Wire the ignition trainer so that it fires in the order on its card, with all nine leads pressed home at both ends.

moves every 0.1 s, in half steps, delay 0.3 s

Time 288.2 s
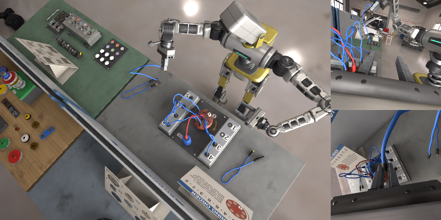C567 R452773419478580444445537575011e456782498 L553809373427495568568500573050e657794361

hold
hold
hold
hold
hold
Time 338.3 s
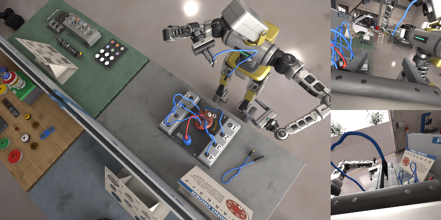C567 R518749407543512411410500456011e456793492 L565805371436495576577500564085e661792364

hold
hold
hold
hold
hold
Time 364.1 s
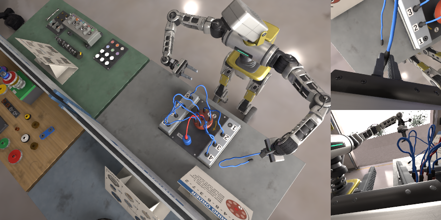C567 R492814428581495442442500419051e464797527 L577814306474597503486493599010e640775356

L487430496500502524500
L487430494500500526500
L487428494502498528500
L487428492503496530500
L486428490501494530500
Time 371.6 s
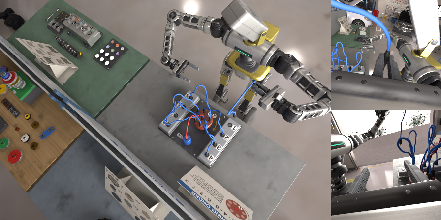C567 R492814428581495442442500419085e464797527 L561757381442515580581498559010e654783360

L463506552498508500500
L475504534498504500500
L488502516498502500500
hold
hold
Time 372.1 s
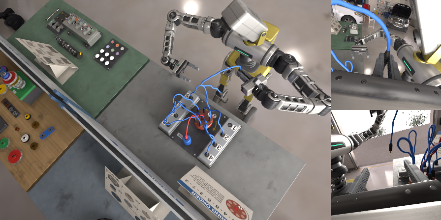C567 R492814428581495442442500419085e464797527 L548759400450519585586500550010e642778355

hold
L500500500
hold
hold
hold
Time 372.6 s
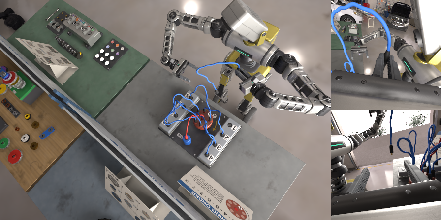C567 R492814428581495442442500419085e464797527 L547759401451519585587500550010e640777355

hold
hold
hold
hold
hold
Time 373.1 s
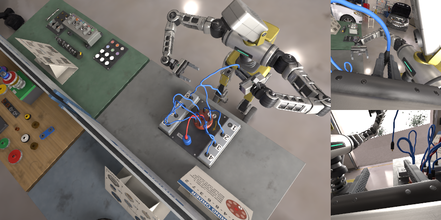C567 R492814428581495442442500419085e464797527 L547759401451519585587500550010e640777355

hold
hold
hold
hold
hold
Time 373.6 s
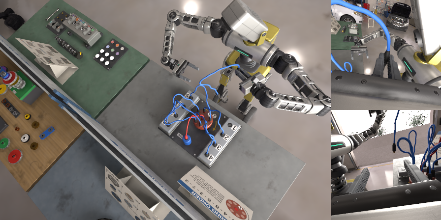C567 R492814428581495442442500419085e464797527 L547759401451519585587500550010e641777355

hold
hold
hold
hold
hold
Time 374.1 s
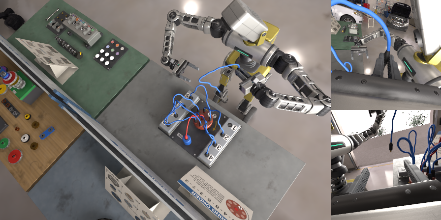C567 R492814428581495442442500419085e464797527 L547759401451519585587500550010e641777355

hold
hold
hold
hold
hold
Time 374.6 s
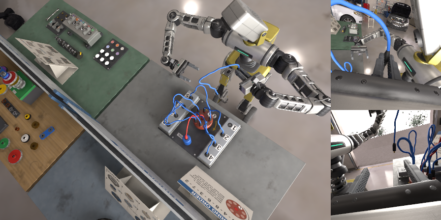C567 R492814428581495442442500419085e464797527 L547759401451519585587500550010e640777355

hold
hold
hold
hold
hold
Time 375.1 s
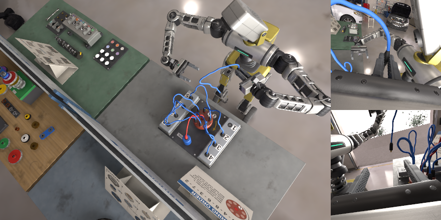C567 R492814428581495442442500419085e464797527 L547759401451519585587500550010e640777355

hold
hold
hold
hold
hold
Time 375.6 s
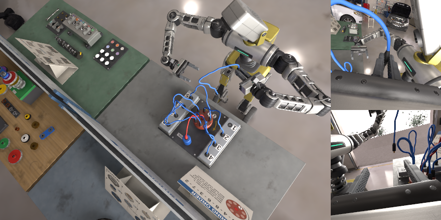C567 R492814428581495442442500419085e464797527 L547759401451519585587500550010e640777355

hold
hold
hold
hold
hold
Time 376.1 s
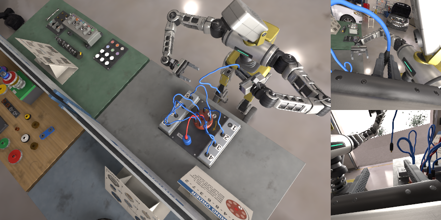C567 R492814428581495442442500419085e464797527 L547759401451519585587500550010e640777355

hold
hold
hold
hold
hold
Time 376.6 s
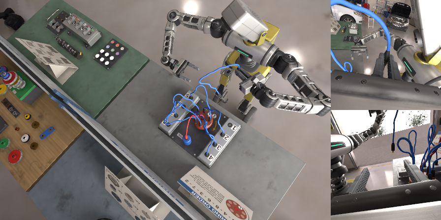C567 R492814428581495442442500419085e464797527 L547759401451519585587500550010e640777355

hold
hold
hold
hold
hold
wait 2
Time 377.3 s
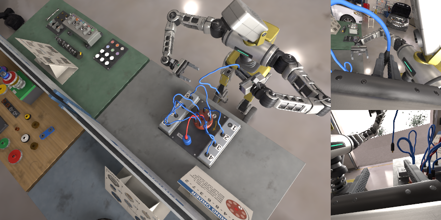C567 R492814428581495442442500419085e464797527 L547759401451519585587500550010e640777355

R507502495504502501466 L499502504
R516504487507502503500 L497506509
R524506482509504505500 L496512513
R529510479513506506500 L494518517
R537510476517506506500 L495520521
R542512471519506507500 L493520523
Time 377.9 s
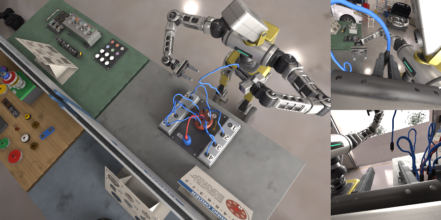C567 R494815427581497441441501419050e464797527 L547760402451519585587500550010e640778355

R548514468520508509500 L493522523
R548516468521508507500e488488475 L493522523
R546514471521506505500 L493522523
R540512472517506506500 L493522521
R533512477515504506500 L495520519
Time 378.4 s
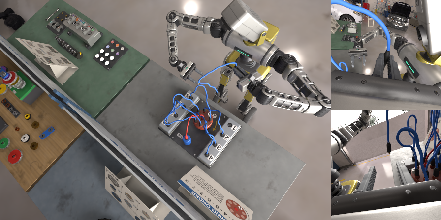C567 R505818419577512437436510424051e462796524 L545766408451519585587500550010e640779354

R528508482513502504500 L495518519
R522506487510502502500 L496512515
R515504492509502503500 L498508510
R508502497
hold
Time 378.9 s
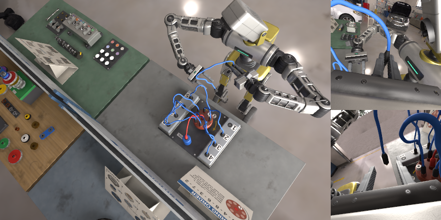C567 R515821412573526437432519429051e459792516 L543771414451519585587500550010e639780354

R500500500
hold
hold
hold
hold
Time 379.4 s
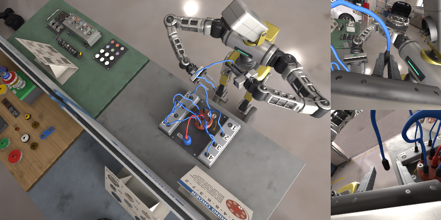C567 R517822411572529437431521431051e459791514 L543772415451519585587500550010e638780354

hold
hold
hold
hold
hold
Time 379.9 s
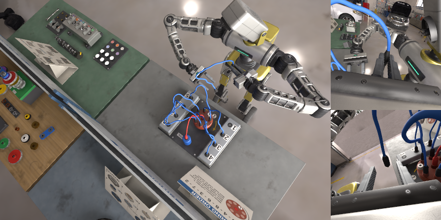C567 R517822411572529437431520430051e459791514 L543772415451519585587500550010e638780354

hold
hold
hold
hold
hold
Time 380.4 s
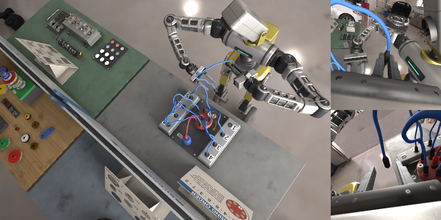C567 R517822411572529437431520430051e459791514 L543772415451519585587500550010e638780354

hold
hold
hold
hold
hold
hold
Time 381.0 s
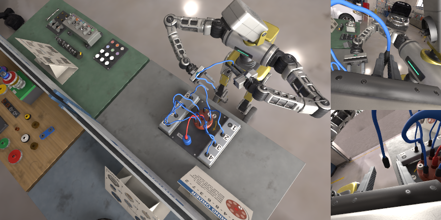C567 R517822411572529437431521430051e459791514 L543772415451519585587500550010e638780354

hold
hold
R511506492
R522510483500502498500
R525512478
R525512478498502500500
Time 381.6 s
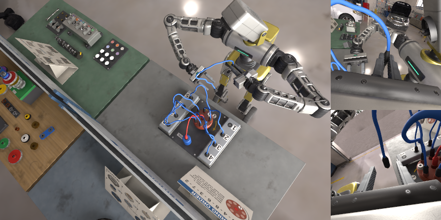C567 R517822411572529437431520431051e459791514 L543772415451519585587500550010e638780354

R523508480
R518506485500500500500
R509504491
R504502497500500500460
R500500500500500500460
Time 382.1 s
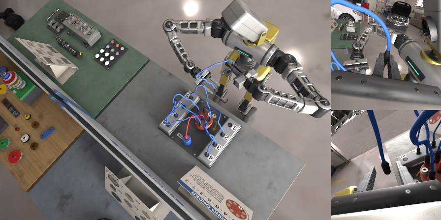C567 R524825405572528436430520431051e457792505 L543772415451519585587500550010e638780354

R500500500500500500460
R500500500500500500479
R498502500500502500500 L500504498
R492510501499508504500 L497518494502494502500
R484522500499514508500 L492536487504488501500e521512505
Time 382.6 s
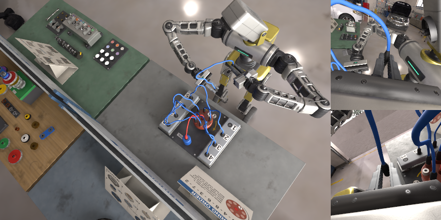C567 R525825404572528436430520431015e457793503 L543772415451519585587500550010e638780354

R476534500500522510500 L487556480505482503500
R467542499498530514500 L484574474505476503500
R464548499498534516500 L481586468507472503500
R462550500501536518500 L480588463507470505500
R464548501502534516500e498480486 L478590459507466505500
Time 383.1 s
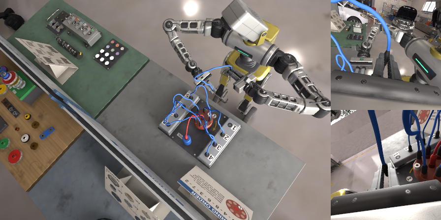C567 R521831404560532427420515441011e457792506 L541782411442515580581500559010e642784354

R466542503502530514500e498496488 L475590457505464505500
R474532502504524512500e498506488 L475588457503464506500
R484522500503516508500 L477586455501462504500
R492510501 L483584456498462500500
R496502501500502502500 L488582461497462494500
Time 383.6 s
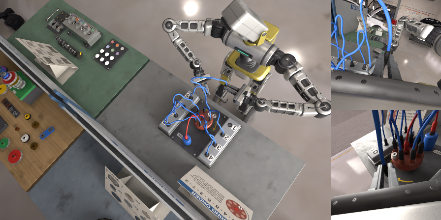C567 R511843405530539413405502469011e457789505 L535807401419508558559499581010e650796357

R500500500 L491582467497460490500
L497582470496460486500
L502570473496464486500e512556526
L501550480499474490500e508548523
L500530490499486494500
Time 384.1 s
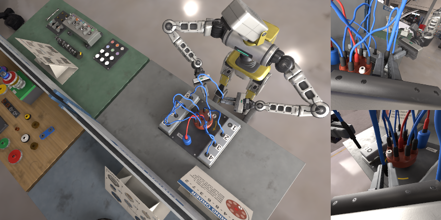C567 R509845405524541412403500474011e457789504 L531831390404512525525500597010e653811362

L501512494500494498500
hold
hold
R499500496500502500500
R497502480500508498500 L503502491
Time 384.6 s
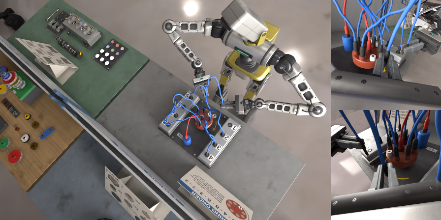C567 R509845405524541412404500474011e457789503 L531840386402519508508500600010e655821367

R498504460497516496500e495522454 L507504481
R501504437497528496500e496528418 L513508468500502502500
R509502424497538496500 L518512459
R534492428500546498500 L525516452500500502500
R556482441500552498500 L528518447
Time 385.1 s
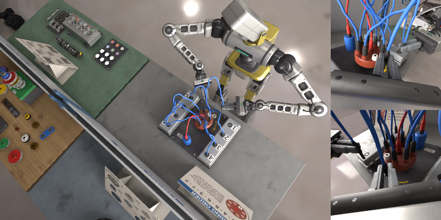C567 R509846398516540410402501483011e456791498 L532841383402518509509500600010e656820367

R562478456502554500500 L530518447
R551480466504554499500 L530518447500498502500
R508490471504552501500e576514400 L526516456
R466500475503550504500e546504444 L519514465500500502500
R449506481502540502500 L511514476500500502500
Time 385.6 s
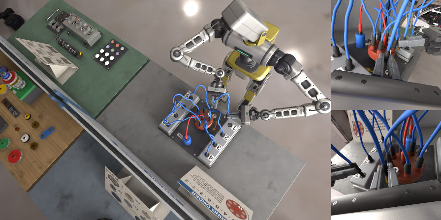C567 R520842381475540412404503528011e466799458 L540845369402517509509500600010e662817370

R454516489504528501500 L506520485
R471522494502514502500 L503520493
R490526498 L500518498
R498516498500502500500 L498510500
R498504500 L500504500
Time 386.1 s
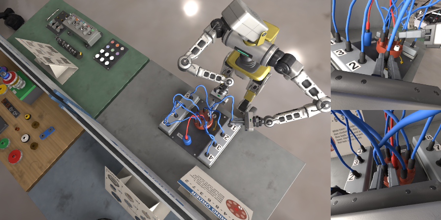C567 R512844376444542428421500561012e478803443 L544850361402516508509500600011e664818372

R500500500
hold
hold
R500504500498500500500 L502504500500500502500
R502510500 L502508500501500504500
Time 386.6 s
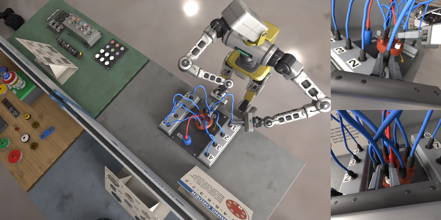C567 R511847376443542429422500562016e479805443 L544852361402516508509500600014e664820373

R502512500 L500514500
R500512500 L500518500
R498514500 L500522500
R500514500 L500524500
R500516498 L498530500
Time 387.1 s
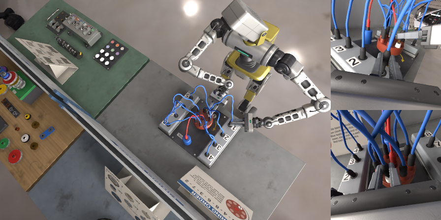C567 R512849376443541429422500562017e479806443 L544855361401514509509500600015e664822374

R500518498 L496536501
R500518498 L498528500
R500524498 L498526500
R500528498 L498534500
R500530498504498497500 L498542500
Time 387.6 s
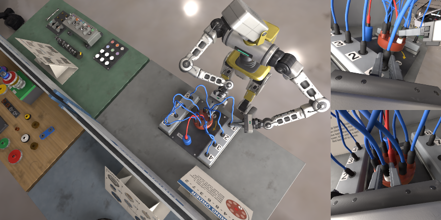C567 R511851376443540429422500563017e479808443 L544859361401513508509501600015e663825375

R500530498 L498544500
R500534498 L498540500
L498534500
hold
R499528496 L498526500
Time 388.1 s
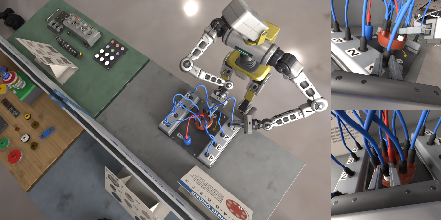C567 R511852376442538428422500562017e480809443 L544862361401512509509501600016e662829377

R499520496 L498518500
R500512498 L498512500
R500506498 L498506500
hold
R500504498 L500504500
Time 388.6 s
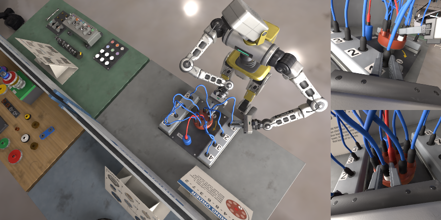C567 R511853376443539428422500562017e480809443 L544862361401512509509501600015e662829377

hold
hold
R500500500500500500500
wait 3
R500500498500500500510 L500504500500500498511
hold
hold
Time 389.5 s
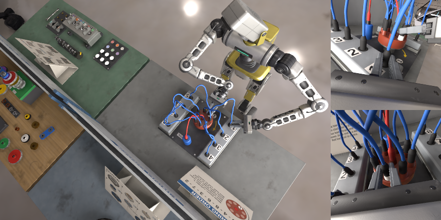C567 R511853376443541428422500562017e480809443 L544863361401513509509500600015e662828376

hold
R503498506 L506500499
R513494516 L516498500
R522488525500498498500 L526494498
R527484530500490498500 L532492499
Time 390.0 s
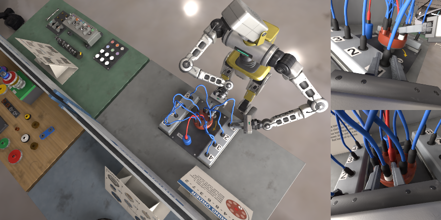C567 R511852376443541428422500562027e480808443 L544863361401514509509500600026e662828376

R526488526500480498500 L533488503500498502500
R524498515500464498500 L523482517499492504500
R521506507500452498500 L508476529497486509500
R519512507502448498500 L492470544496482513500
R519514507501446496500 L487464548494480513500
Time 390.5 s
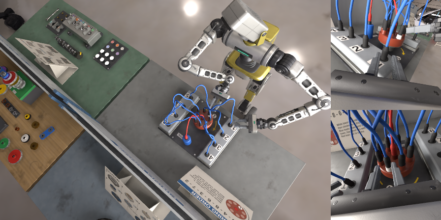C567 R518849382453542422415501552027e478807444 L552860362401513507507500600026e667823378

R517510507499444496500 L493454548494488511500
R512504512497444494500 L505448536495502505500
R505496521495444491500 L522454509496520499500
R493482533488448488500 L532464487499536492500
R475462548481458483500 L539470476500540488500
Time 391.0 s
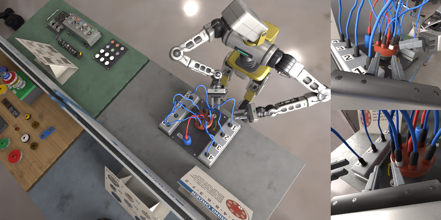C567 R523852384498542409400504504027e466799459 L551850374400503494494505600026e673831393

R466458554481468481500 L535476477500536488500
R471470539488484486500 L522484485499524492500
R479484519495496493500 L514492488499514496500
R486484512495498493500 L513494490500510498500
R486484512493498493500e508522541 L511494492499510496500
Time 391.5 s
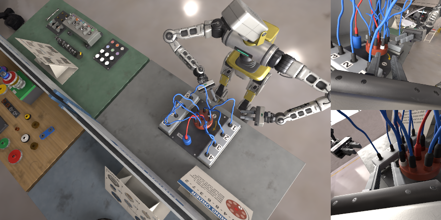C567 R518844396538527412408514464027e457800494 L559841370404512523524506597026e674802377

R486484514493500493500e510522539 L511494494499510496500
R488482514495500493500e515532544 L511494492499510496500
R492482513493498493500e522548549 L511494492499510496500
R488486514493498495500e530556550 L511494494499510496500
R484488513497500494500e533558546 L512492496499508496500
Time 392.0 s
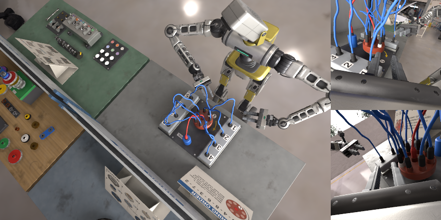C567 R514840400541520411409518462027e459806508 L562839368407516533534506594026e673800376

R484486513497502494500e535554543 L514492496499508494500
R484486515495502497500 L514492496497506494500
R484486515495502497500 L514492496497506494500
R486486514495502495500 L514492498499508494500
R486486514495502495500 L514492496499508494500
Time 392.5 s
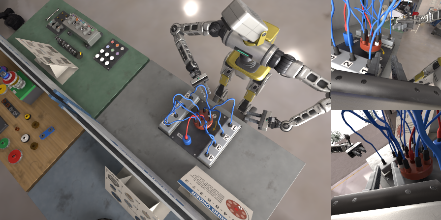C567 R511836404542514411410521461027e466820521 L566837366411520541542505591026e674800376

R488486514495500495500 L512490496497506494500
R488484514495500497500 L514490496497506494500
R478478526493502497500 L519484507499502490500
R464468544493504495500 L525474518496494484500e528546552
R460464559493504497500 L528470526493488481500e530554564
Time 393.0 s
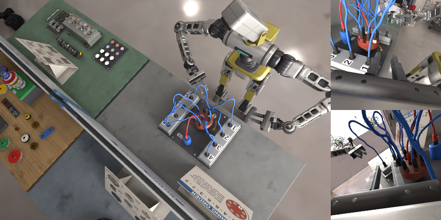C567 R507832408542509410411524461027e472825528 L570835365415526546548504588026e675801378

R463470560498504502500 L524474525495486483500e523540555
R464476556501504506500 L516482524498486486500e515532544
R468480557504504512500e548488551 L511486521499488490500e510528537
R471486563509504519500e562504549 L508488515499490492500e506520525
R472490567515506522500e565508543 L508490511499492494500e503512518
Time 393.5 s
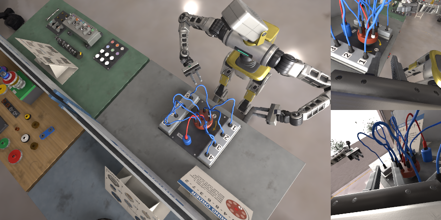C567 R497824422539506408410523463027e481821543 L576828371416540537541501591026e681811390

R468494570518508526500 L505494507499496496500e502508512
R469498574521508529500e567516530
R473500563520508523500e555526516
R481500545515506516500e537528503
R487500524509504509500e518520497
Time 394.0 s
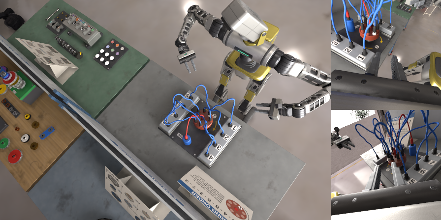C567 R489821440531524408405508470027e497820556 L578826374416546530534500594026e682816397

hold
R498500500
hold
hold
hold
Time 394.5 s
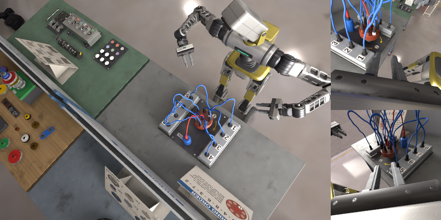C567 R485821449524536410403500474027e506825557 L578826374416546530534500594026e682816397

hold
hold
hold
hold
hold
